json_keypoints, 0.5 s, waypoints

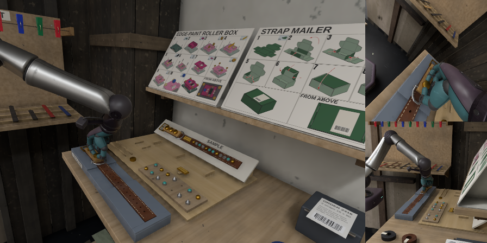R 482 66 35, 0 0 -100, -9 100 0, 8, tips 18 30 106, 18 63 108, 7 44 66, -10 40 59, -21 40 54. Base. Camera 207 -605 402, 69 66 -30, 71 -70 8
{"arm": {"points": [482.6, 66.1, 155.0, 483.6, 52.0, 35.0, 481.1, 79.9, 34.9], "thumb": [18.0, 30.1, 106.5], "index": [18.4, 62.7, 108.1], "middle": [6.6, 43.5, 66.3], "ring": [-9.6, 40.0, 58.7], "little": [-21.1, 39.8, 53.5]}, "base": [0.0, 0.0, 0.000]}

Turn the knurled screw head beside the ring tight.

{"arm": {"points": [481.3, 64.2, 155.0, 474.5, 51.1, 34.9, 489.2, 77.6, 35.0], "thumb": [17.9, 27.6, 106.6], "index": [18.3, 64.9, 108.1], "middle": [6.6, 43.6, 66.1], "ring": [-9.6, 39.8, 58.2], "little": [-21.3, 39.8, 52.8]}}
